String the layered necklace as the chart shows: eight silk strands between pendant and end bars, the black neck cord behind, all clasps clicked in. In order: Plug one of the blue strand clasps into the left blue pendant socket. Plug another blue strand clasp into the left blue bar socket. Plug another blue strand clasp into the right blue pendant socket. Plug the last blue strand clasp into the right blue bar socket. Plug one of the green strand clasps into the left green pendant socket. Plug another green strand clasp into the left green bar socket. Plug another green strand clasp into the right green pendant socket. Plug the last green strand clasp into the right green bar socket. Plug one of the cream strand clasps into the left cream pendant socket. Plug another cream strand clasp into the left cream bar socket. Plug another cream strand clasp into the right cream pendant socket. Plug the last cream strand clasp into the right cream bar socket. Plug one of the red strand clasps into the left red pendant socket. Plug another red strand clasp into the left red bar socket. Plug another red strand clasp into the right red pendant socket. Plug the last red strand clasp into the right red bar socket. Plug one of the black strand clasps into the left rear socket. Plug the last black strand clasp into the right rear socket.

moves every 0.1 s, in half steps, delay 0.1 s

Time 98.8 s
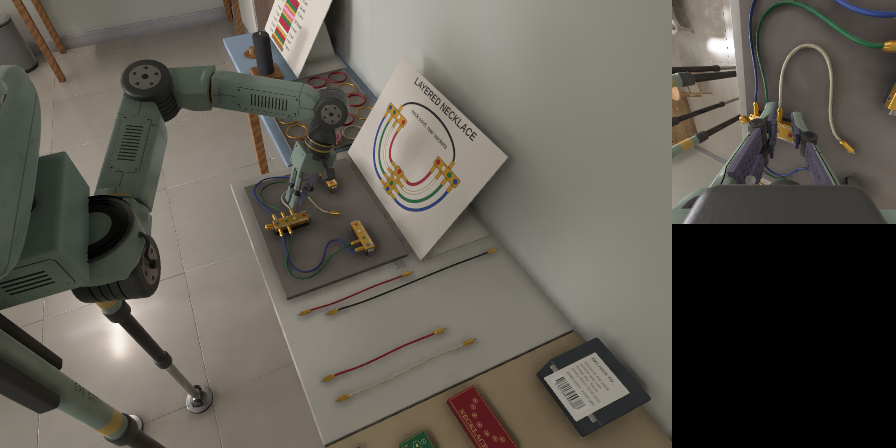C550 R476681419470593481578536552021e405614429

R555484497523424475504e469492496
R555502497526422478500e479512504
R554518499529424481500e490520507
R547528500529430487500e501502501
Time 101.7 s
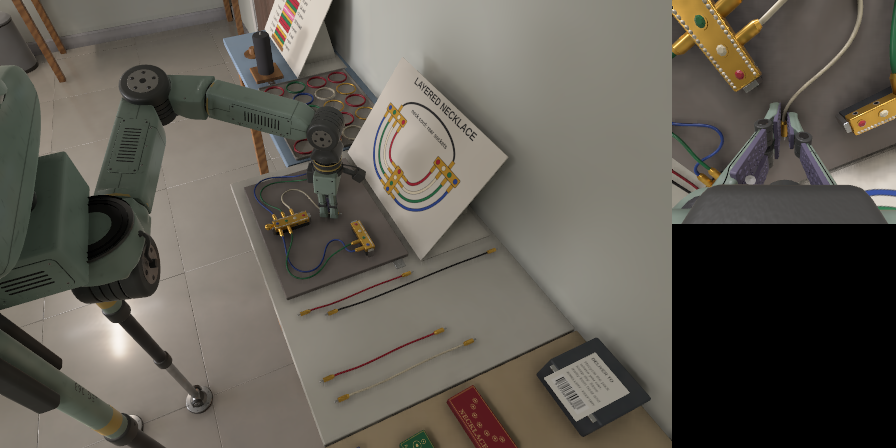C550 R493692419500600500516500599007e404618430

R499482501501498501500
R491464505506494500500
R477448514518480499500e475480494
R460446524528464498500e463494496
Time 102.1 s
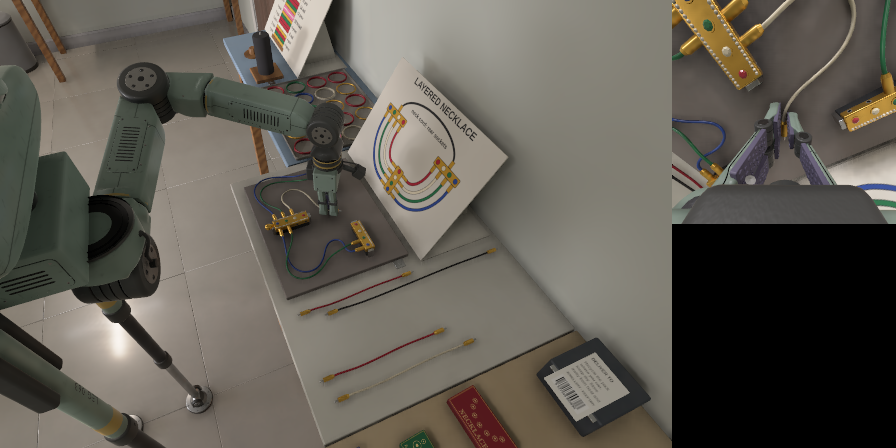C550 R492687420500600503513497599007e402615429

R442462544537454501500e461490493
R430484557541450505500e466492493
R442508561539452507500e489504500
R467524553532460508500e518508505
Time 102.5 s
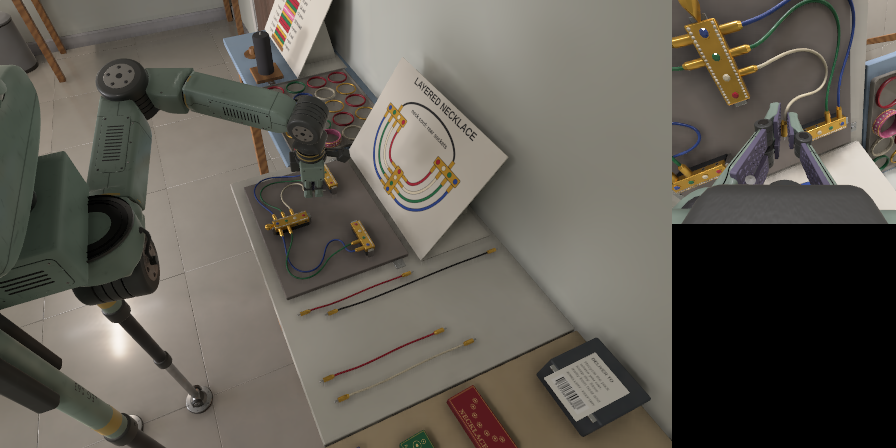C550 R480681429494596528481471594007e395615428

R496534545524470508500
R516532534515482508500
R525524523508492503500
R524514513
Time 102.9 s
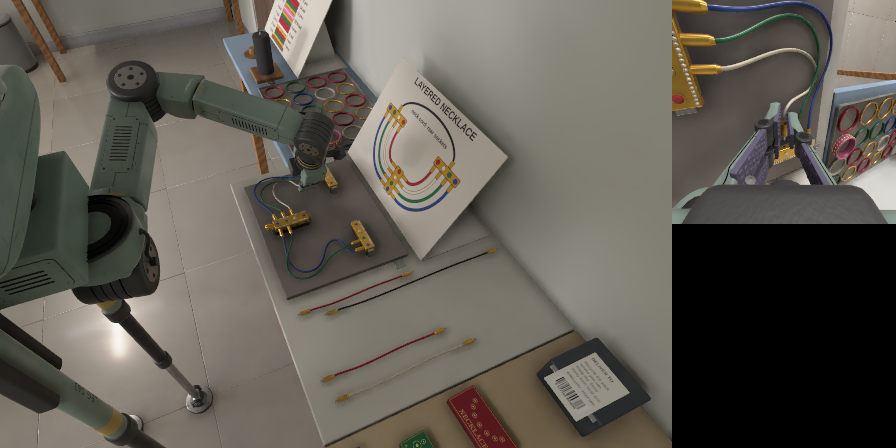C550 R479687438483590540466457583007e403616430

R515506507
hold
R501500499
hold
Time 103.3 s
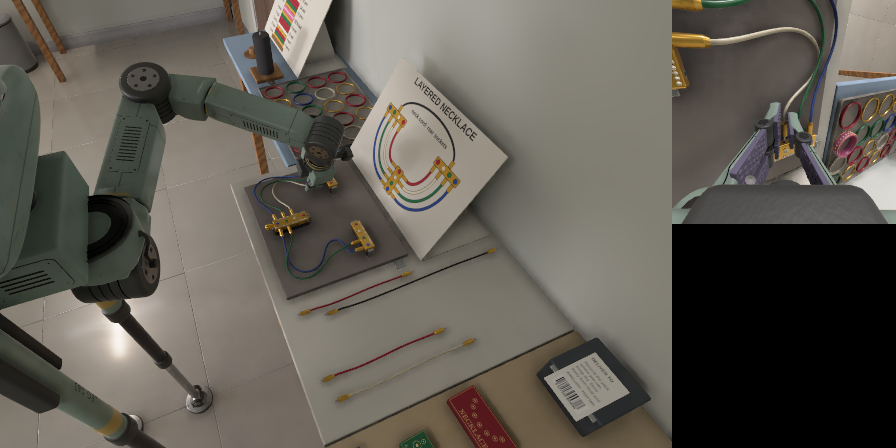C550 R482688439484590541466456583007e405617430

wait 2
R501500501
R504500502
R508500503
R508500503
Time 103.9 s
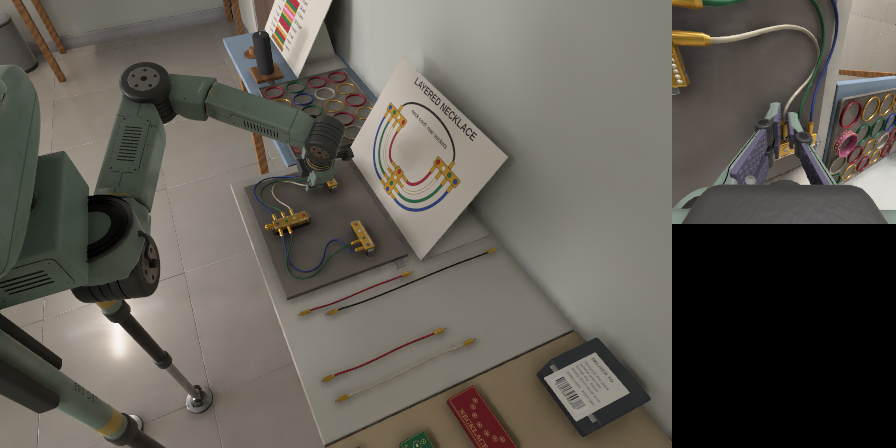C550 R483688439484590541466456583007e405617430

R510500505
R511500506
R514500506
R515500508
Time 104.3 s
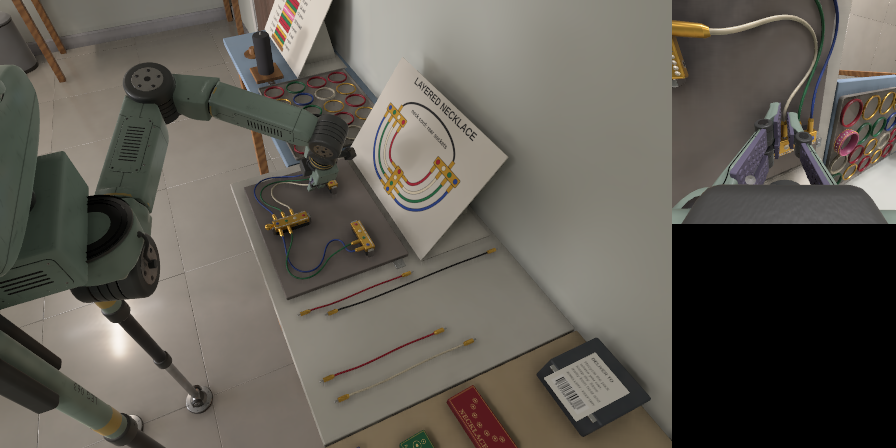C550 R484688439483590540466456583007e407617430

R514500506
hold
hold
R504500502
R501500501501500499510
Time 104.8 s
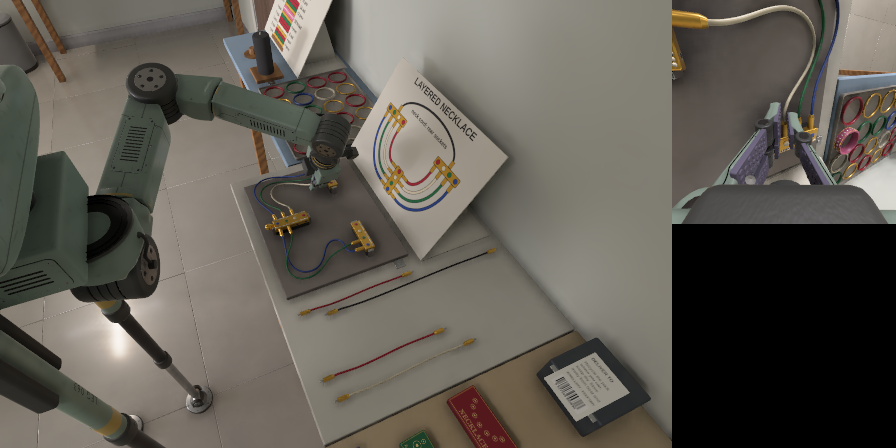C550 R485688440483590540466456583007e408617430

R501500501501500499506
hold
hold
R500498497
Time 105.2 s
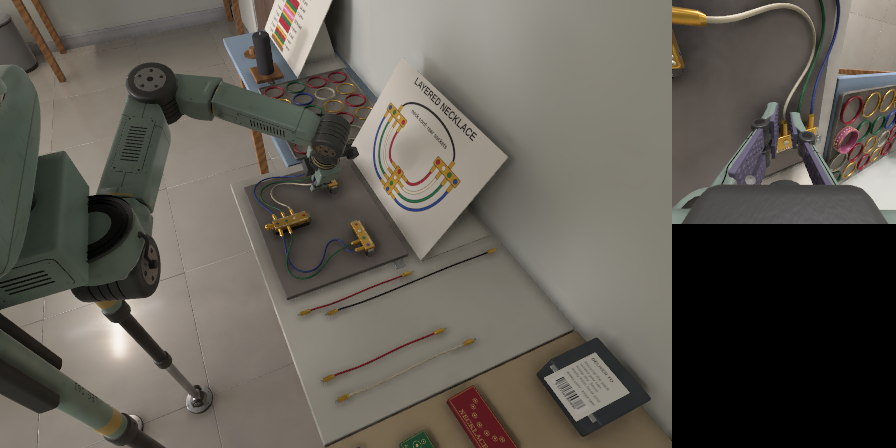C550 R485688440483590541466456583013e408617430

R502484490
R505468479
R510460455496500498500
R510460430493500498500
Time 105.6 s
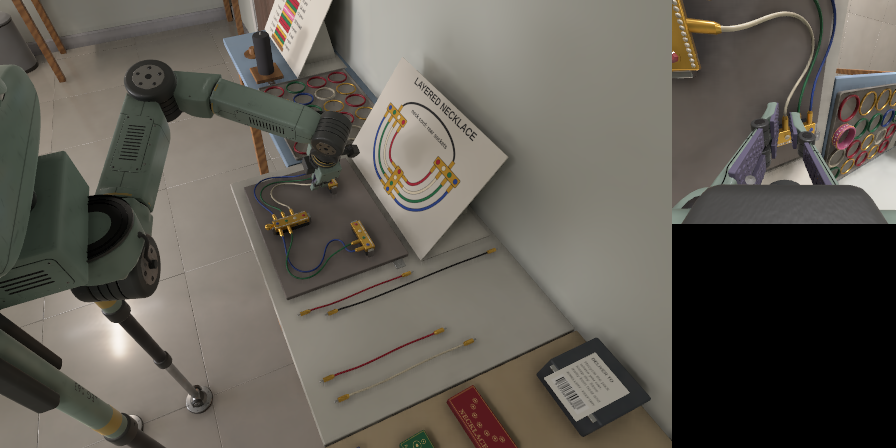C550 R486683435484590540465457583013e408614429

R513468400492500497500
R512480381490500495500
R515490370487500495500
R515496370486498497500
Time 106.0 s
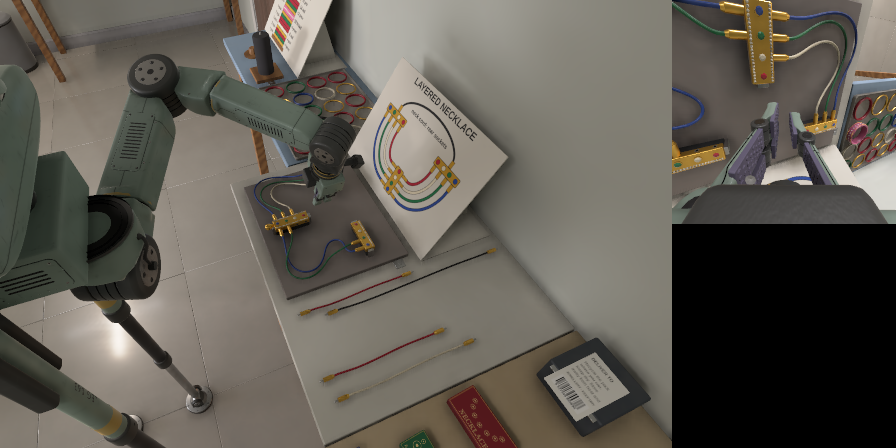C550 R488678412487593534464464586013e414611428

R515500367486498497500
R514502363487498495500e565506491
R514502366486498494500
R515502365486498494500
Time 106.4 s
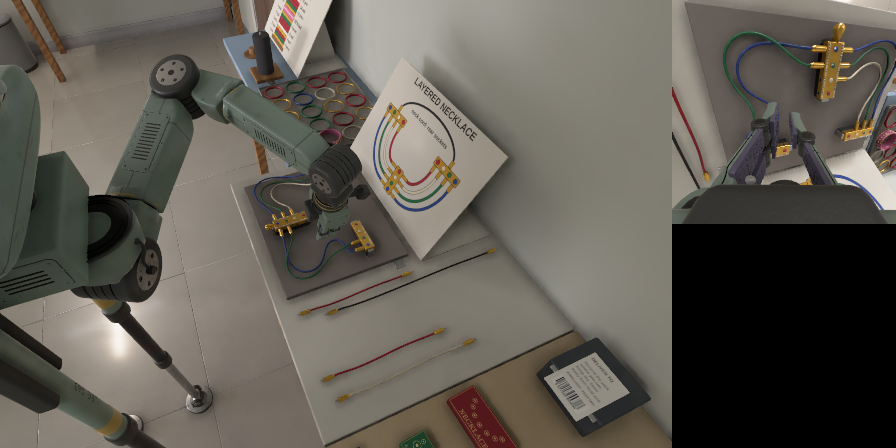C550 R491678385490596526462472588013e427612425

R516502366486500494500
R516502366487500495500
R516500366486498497500
R515500365485498495500
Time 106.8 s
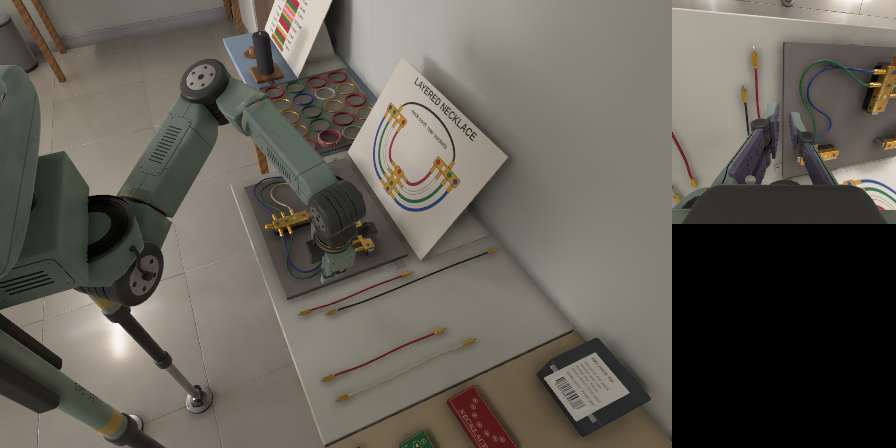C550 R494678357493598518461481590013e444611418

R515500365486500494500e586506451
R515502367486500494500
R516506366486498494500
R516514372486498494500e587538437
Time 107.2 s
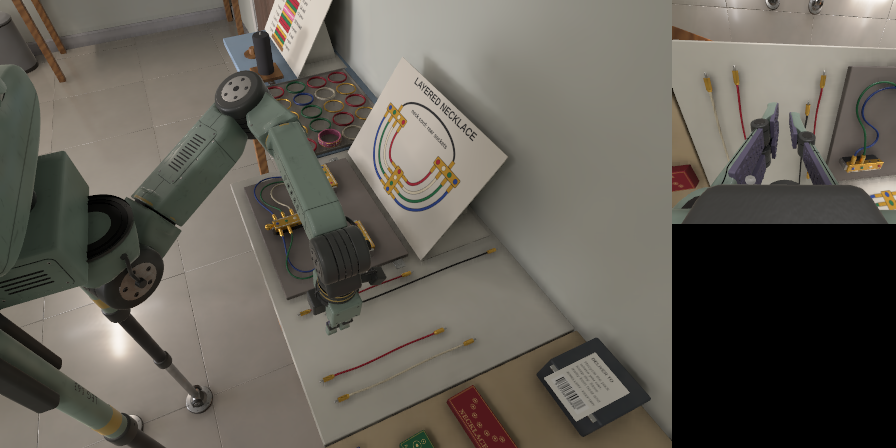C550 R497679329496600508460491591013e462611406

R515526384487500495500e581554443
R511538401489500497500e567546445
R509536431492500497500
R504528452493500496500
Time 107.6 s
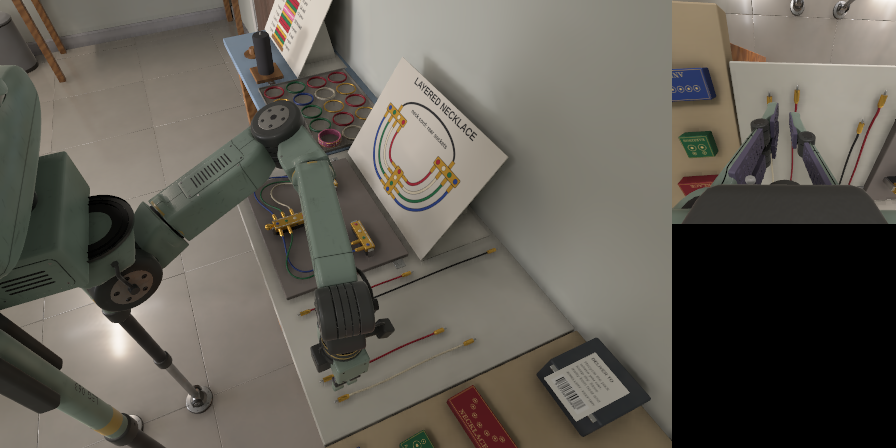C550 R499685309498600502460498592013e476619395

R503516480
hold
hold
R500500500
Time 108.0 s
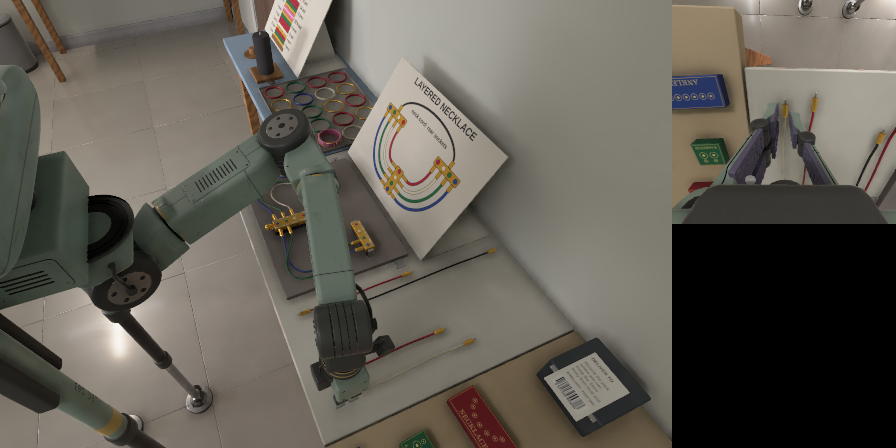C550 R499687306500600500460500591013e477620394

R503502500
R510514505
R515526510500502500500
R515534510500504500500
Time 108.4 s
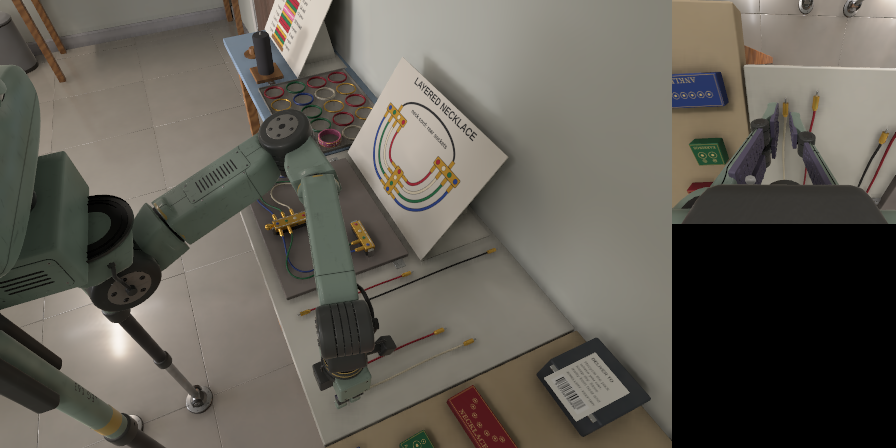C550 R501689307500600500460500592013e477622394

R511532506
R506526503
R501518501
hold
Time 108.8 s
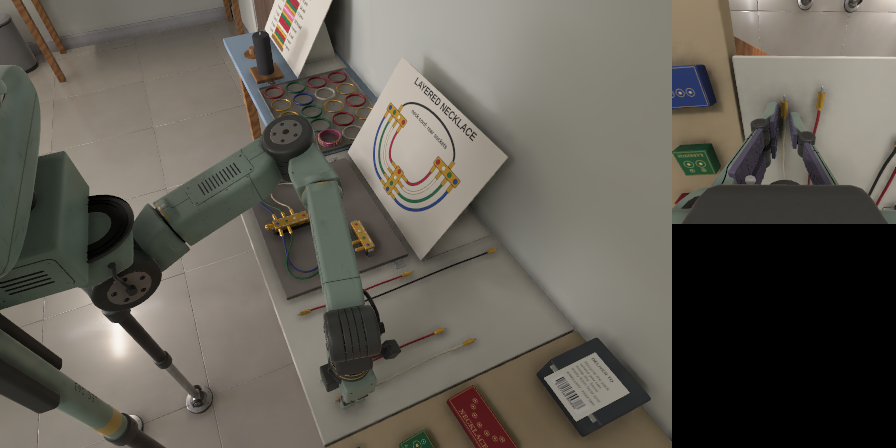C550 R503695308500600500461500592013e478624394

hold
R500500500500500500486
hold
hold
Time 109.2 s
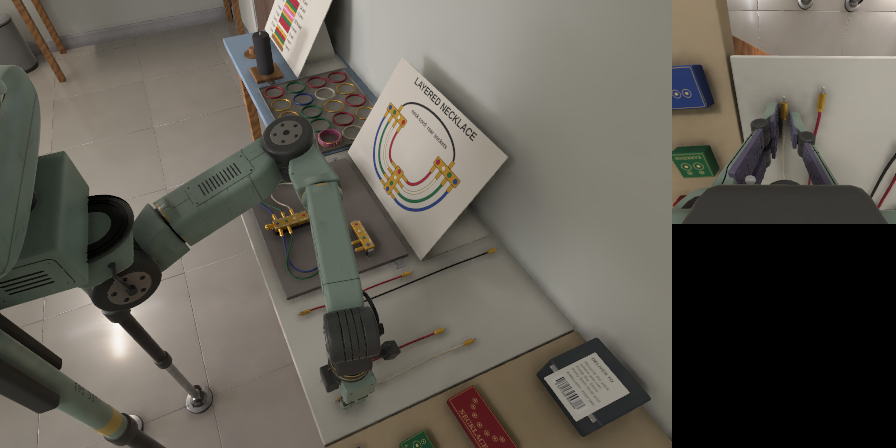C550 R503695308500600500461500592010e478624395

hold
hold
hold
hold
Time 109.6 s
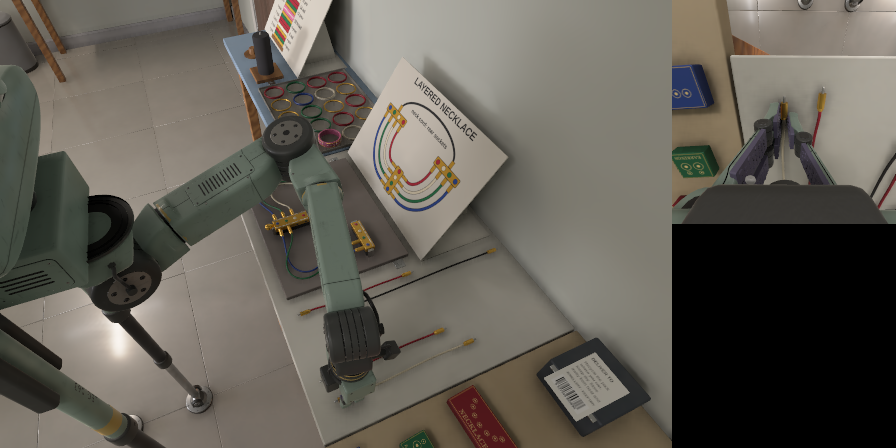C550 R502695308500600500461500592008e478624395

hold
hold
hold
R500480500
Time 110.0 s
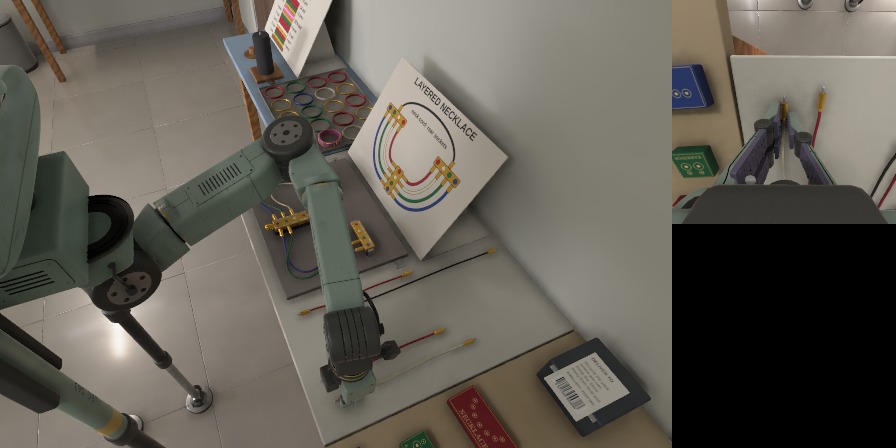C550 R502695308500600500461500592007e478624395

R506454503
R520424509496500498500
R534402515492500497500
R543382520490500495500e475468518
